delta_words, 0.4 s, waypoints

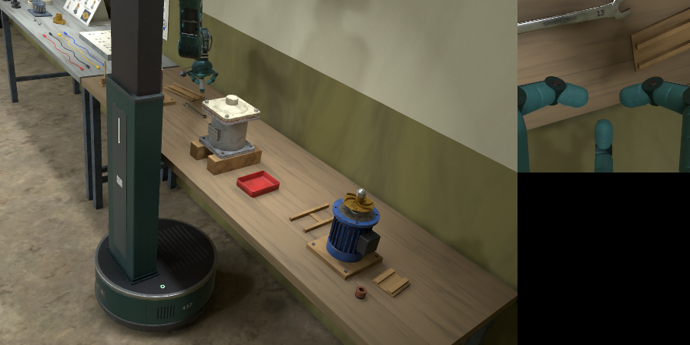R -135 875 2192, 9 90 42, -7 -41 91, 34, tips 0 -25 137, 22 13 136, -22 13 136. Base. Camera 986, 7 51 86, 99 -13 0

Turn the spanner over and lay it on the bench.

R left 14 down 3 near 8 tipnear 7 ccw 25 tipright 4 close 1t500500500i501501500m500500500 B500500500
